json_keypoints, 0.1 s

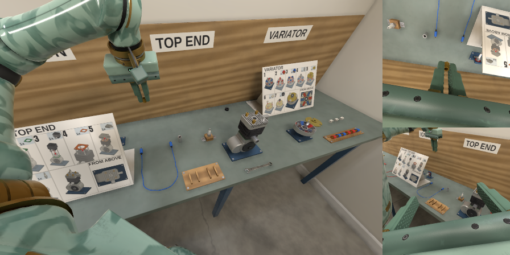R 353 -235 352, 25 96 -12, 91 -19 36, 110. L 400 310 348, 18 16 -97, -63 78 1, 9. Base. Camera 146 34 561, 65 30 -70, 43 -90 0
{"right": {"points": [323.5, -350.6, 366.4, 293.7, -222.9, 328.8, 412.4, -247.5, 375.8]}, "left": {"points": [377.8, 291.0, 464.9, 390.5, 321.2, 348.6, 408.9, 298.6, 348.4]}, "base": [0.0, 0.0, 0.000]}

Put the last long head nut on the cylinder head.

{"right": {"points": [323.9, -350.4, 366.4, 294.1, -222.6, 328.7, 412.8, -247.2, 375.7]}, "left": {"points": [378.0, 291.5, 464.8, 393.4, 318.2, 348.4, 406.2, 302.5, 348.2]}, "base": [29.2, -49.0, 0.023]}
